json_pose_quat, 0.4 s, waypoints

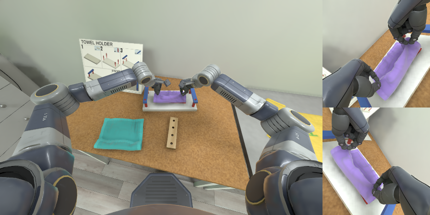R 582 -136 903, -1 0 -100, 93 37 0, 0, tips 16 48 122, 16 64 125, 7 45 63, -10 43 56, -22 42 51. L 587 23 908, -1 0 -100, -93 37 1, 0, tips 16 -47 122, 16 -61 124, 7 -45 63, -10 -43 56, -22 -42 51. Base. Head 0 52. Camera 110 0 1373, 62 0 -79, 0 -100 0
{"right": {"position": [0.582, -0.136, 0.903], "rotation": [0.003, -0.561, -0.828, 0.000], "gripper": 0.000, "thumb": [0.016, 0.048, 0.122], "index": [0.016, 0.064, 0.125], "middle": [0.007, 0.045, 0.063], "ring": [-0.010, 0.043, 0.056], "little": [-0.022, 0.042, 0.051]}, "left": {"position": [0.587, 0.023, 0.908], "rotation": [0.001, 0.561, -0.828, -0.003], "gripper": 0.000, "thumb": [0.016, -0.047, 0.122], "index": [0.016, -0.061, 0.124], "middle": [0.007, -0.045, 0.063], "ring": [-0.010, -0.043, 0.056], "little": [-0.022, -0.042, 0.051]}, "base": [0.000, 0.000, 0.000], "head": [0.001, 0.901]}

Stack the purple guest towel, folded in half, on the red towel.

{"right": {"position": [0.634, -0.135, 0.893], "rotation": [0.000, -0.565, -0.825, -0.002], "thumb": [0.016, 0.051, 0.121], "index": [0.017, 0.058, 0.124], "ring": [-0.010, 0.044, 0.055], "little": [-0.021, 0.041, 0.051]}, "left": {"position": [0.654, 0.024, 0.898], "rotation": [-0.001, 0.554, -0.833, -0.001], "thumb": [0.016, -0.050, 0.121], "index": [0.016, -0.057, 0.123], "ring": [-0.010, -0.044, 0.055], "little": [-0.021, -0.041, 0.051]}}
